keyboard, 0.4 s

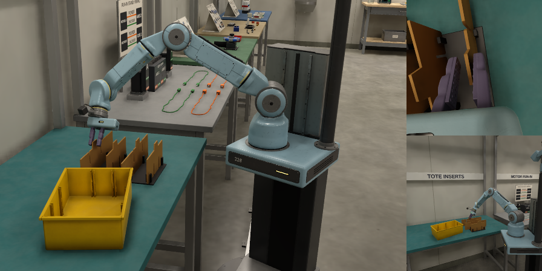R -370 608 1575, -11 80 -59, -98 0 18, 18. Camera 719, 1 34 94, 100 -3 0

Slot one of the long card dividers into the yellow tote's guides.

> d2 f12
